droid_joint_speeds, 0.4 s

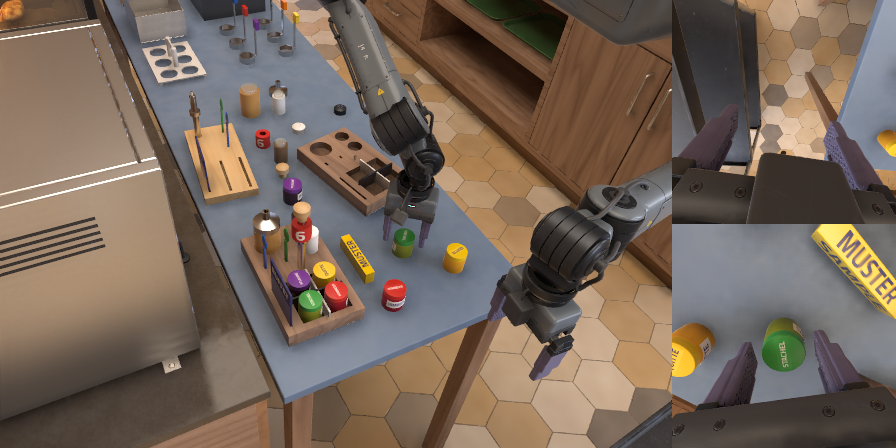R joints 54 14 -117 95 -56 -37 -68, 239 -49 47, -1 0 -100, 82 -57 0, 61. L joints -29 -5 10 129 4 -99 -15, 255 298 179, 0 0 -100, 0 -100 0, 94. Torso joints 628. Base. Camera 698 591 851, -30 -64 -71, -92 38 5

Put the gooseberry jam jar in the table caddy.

[0.00, 0.00, 0.00, 0.00, 0.00, 0.00, 0.00, 0.78, 0.00, 0.00, 0.00, 0.00, 0.00, 0.00, 0.00, 0.00, 0.000, 0.000, 0.000, 0.000]
